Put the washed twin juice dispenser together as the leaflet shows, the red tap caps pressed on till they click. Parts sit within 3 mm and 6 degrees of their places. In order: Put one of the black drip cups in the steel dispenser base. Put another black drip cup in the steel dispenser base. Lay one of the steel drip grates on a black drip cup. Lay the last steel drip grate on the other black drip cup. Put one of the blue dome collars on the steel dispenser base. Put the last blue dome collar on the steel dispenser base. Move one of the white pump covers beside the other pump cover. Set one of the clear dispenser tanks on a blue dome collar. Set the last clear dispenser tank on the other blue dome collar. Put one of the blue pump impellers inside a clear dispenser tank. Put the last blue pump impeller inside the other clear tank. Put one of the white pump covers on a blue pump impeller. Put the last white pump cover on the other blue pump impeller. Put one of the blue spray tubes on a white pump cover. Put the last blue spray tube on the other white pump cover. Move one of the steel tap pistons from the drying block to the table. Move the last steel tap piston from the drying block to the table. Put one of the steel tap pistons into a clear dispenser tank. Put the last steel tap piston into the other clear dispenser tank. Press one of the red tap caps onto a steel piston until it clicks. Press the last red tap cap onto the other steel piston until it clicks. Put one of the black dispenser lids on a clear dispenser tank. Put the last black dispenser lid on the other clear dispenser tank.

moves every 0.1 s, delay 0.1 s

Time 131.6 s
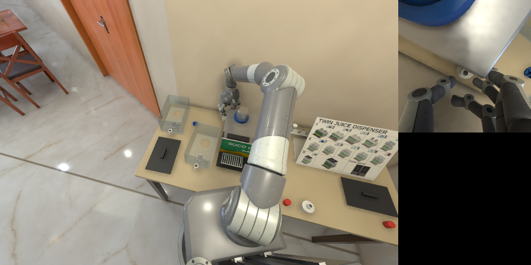C555 R548706438506600501402506481036t500469676i530531678m500529678r470484651e565587355

R500518500
R500517500e503513503
R500517500
R500513500
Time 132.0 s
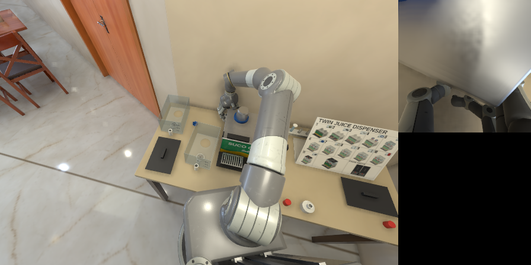C555 R548714438506600501402506481036t500469676i530531678m500529678r470484651e565592356

R500509500
R500505500
hold
hold
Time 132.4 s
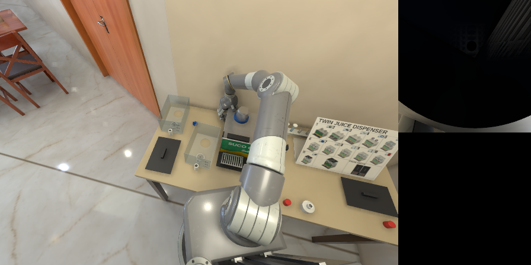C555 R548716438506600501402506481036t500469676i530531678m500529678r470484651e565594357

hold
Rt500508500m500492500
Rm500490499
Rm500490498
Rm500489498
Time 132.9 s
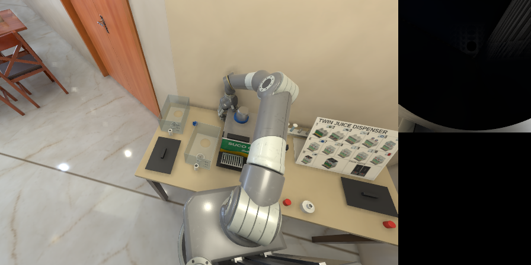C555 R548716438506600501402506481022t500475676i530531678m500520678r470484651e565594357

Rt500503500m500489498
Rt500504499m500489497
Rt500507499m500489496
Rt500509498
Rt500512497
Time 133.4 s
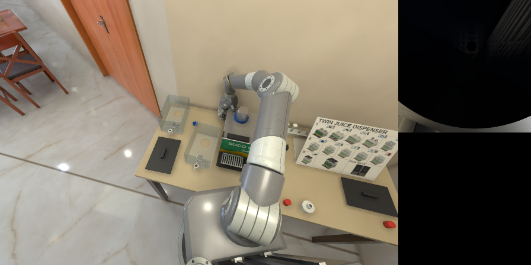C555 R548716438506600501402506481019t500476677i530531678m500517678r470484651e565594357

Rt500513496
hold
hold
R500491500
R500482500
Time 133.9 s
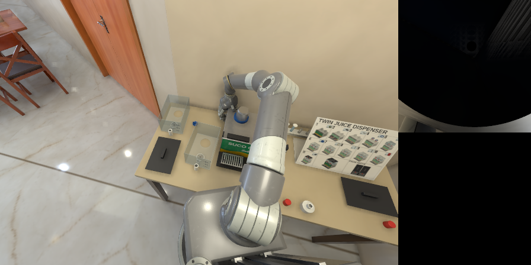C555 R548716438506600501402506481018t500478676i530531678m500519678r470484651e565593357

R500476500
R500475500
R500475500
R500476499
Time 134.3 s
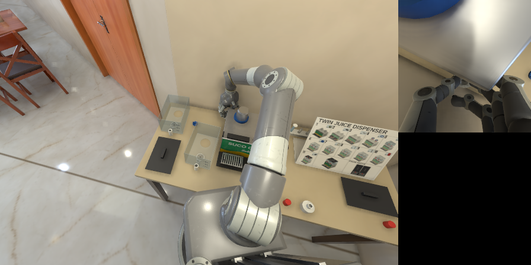C555 R548705438506600501402506481018t500478676i530531678m500520678r470484651e565586354

R500475500
R501475500
R500476500
R500476500
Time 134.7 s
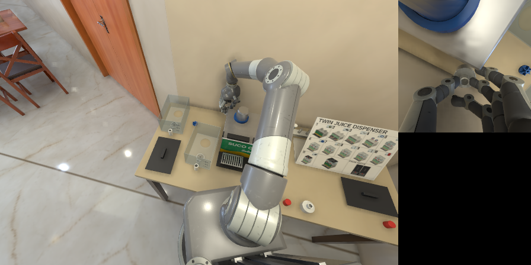C555 R548694438506600501402506481018t500478676i530531678m500520678r470484651e565579351

R500476500
R500475500e501490495
R499475500
R500473500
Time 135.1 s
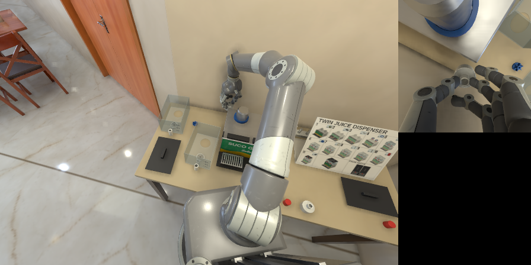C555 R548683438505600501402506481018t500478676i530531678m500520678r470484651e565574349

R501469498
R502463495
R504457488500501500500
R506453481499503500500
